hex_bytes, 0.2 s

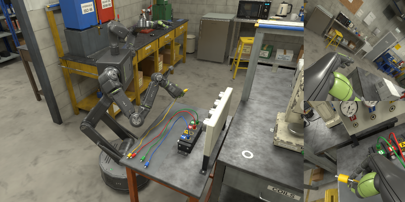R 183 747 1269, 52 60 61, 57 29 -77, 0, tips 16 36 124, 16 56 125, 6 44 67, -10 41 60, -21 40 54. L 129 422 1758, 92 21 -32, -33 -1 -94, 96, tips 15 12 123, 21 -106 124, 4 -106 125, -13 -107 122, -28 -104 102. Base. Camera 947, -2 54 84, 100 3 0

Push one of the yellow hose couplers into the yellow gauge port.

91B99565278A8E59D3FE97F47FB8018008008008008008008008008008008008008007FF804800800800000800800800800800800800800800800800800800800800800800800
